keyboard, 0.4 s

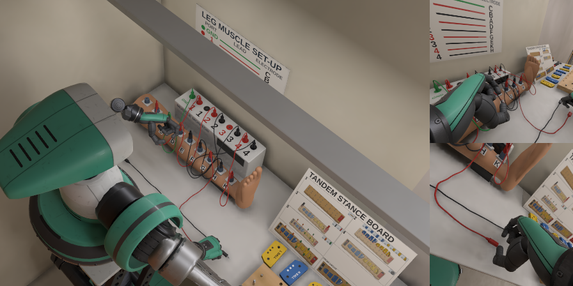R 57 1579 656, -1 100 0, 76 1 64, 12, tips 18 28 106, 18 66 108, 6 43 74, -10 40 66, -21 39 59. L -84 1393 998, 44 72 -53, -88 24 -41, 12, tips 17 -28 107, 17 -66 107, 7 -44 74, -10 -40 66, -22 -39 59. Base. Camera 2420, 5 81 58, 100 -6 0

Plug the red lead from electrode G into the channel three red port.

R> a2 f20 x4 thumb 0 3 0 index 0 -4 0
